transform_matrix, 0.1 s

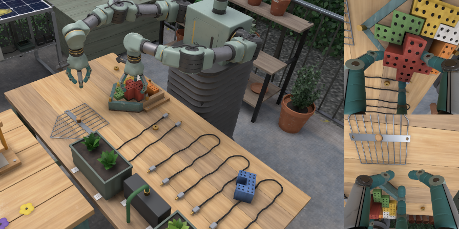R 665 -220 150, 0 0 -100, -42 -91 0, 34, tips 0 -25 146, 21 12 147, -22 13 147. L 467 -81 116, 0 0 -100, -71 -70 1, 77, tips 0 48 147, 40 -22 147, -41 -22 147. Base. Camera 1223 887 1053, -55 -51 -67, -73 68 8
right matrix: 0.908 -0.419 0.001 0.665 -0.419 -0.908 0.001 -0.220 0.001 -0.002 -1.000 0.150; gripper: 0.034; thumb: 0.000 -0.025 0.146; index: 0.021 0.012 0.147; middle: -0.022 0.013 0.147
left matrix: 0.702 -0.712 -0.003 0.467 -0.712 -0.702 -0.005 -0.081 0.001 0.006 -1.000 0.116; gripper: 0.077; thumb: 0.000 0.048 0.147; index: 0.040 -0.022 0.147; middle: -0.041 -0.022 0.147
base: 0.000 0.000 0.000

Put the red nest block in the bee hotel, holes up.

right matrix: 0.908 -0.420 0.001 0.665 -0.420 -0.908 0.001 -0.220 0.001 -0.002 -1.000 0.150; thumb: 0.000 -0.026 0.146; index: 0.022 0.013 0.147; middle: -0.021 0.012 0.146
left matrix: 0.702 -0.712 -0.003 0.468 -0.712 -0.702 -0.006 -0.081 0.002 0.006 -1.000 0.102; gripper: 0.063; thumb: 0.000 0.038 0.146; index: 0.031 -0.015 0.145; middle: -0.032 -0.015 0.145
